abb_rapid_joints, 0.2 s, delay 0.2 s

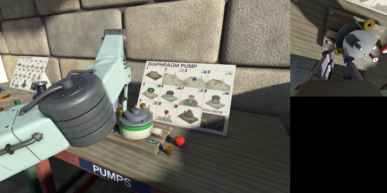R joints 47 106 -76 77 -77 106 -164, 791 -60 129, 0 0 -100, 32 -95 0, 22. Torso joints 561. Base. Camera 322 -442 372, 82 47 -33, 49 -87 -1
MoveAbsJ [46.5,105.8,-76.4,77.0,-77.0,106.2,-164.4], vmax, fine, tool0;
g_MoveTo 22.5;
Set_torso [561.1];
Set_base [0.0,0.0,0.0];

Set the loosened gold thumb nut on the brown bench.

MoveAbsJ [45.9,106.9,-76.0,75.7,-76.5,107.2,-164.3], vmax, fine, tool0;
g_MoveTo 16.6;
Set_base [-0.1,-0.1,0.0];
